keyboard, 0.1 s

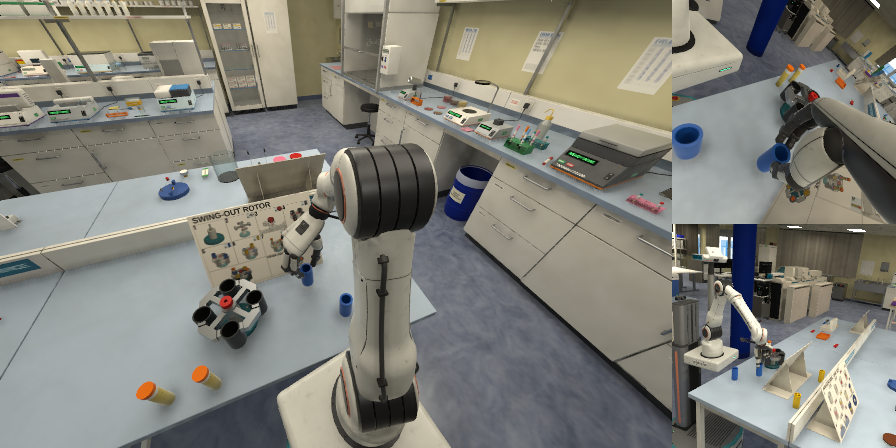R -101 628 458, -1 100 0, -76 0 -65, 35, tips 22 39 176, 34 94 178, 9 95 178, -14 58 81, -30 58 74. Base. Camera 759, 0 68 73, 100 0 0

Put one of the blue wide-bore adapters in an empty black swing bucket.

> r9 x15 thumb 0 2 -1 ring 0 2 -1
